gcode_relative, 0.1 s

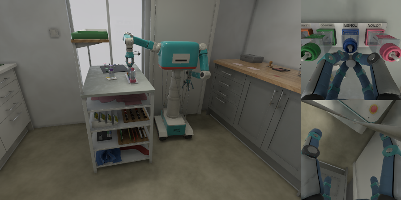R 130 -214 580, -1 0 -100, 98 -21 -1, 126, tips 0 -73 123, 72 0 123, 0 72 123, -72 0 123. L -318 557 996, 0 0 -100, -62 -79 0, 13, tips 0 14 123, 14 0 123, 0 -13 124, -13 0 123. Base. Camera -1876 575 1356, 90 -13 -42, -13 -99 2

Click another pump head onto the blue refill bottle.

T2 G91 G1 X1.4 Y-4.4 Z-1.3 A-1.0 B0.4 C-1.8 S0.3
T2 M100 (thumb) 0.0 -0.7 -1.1
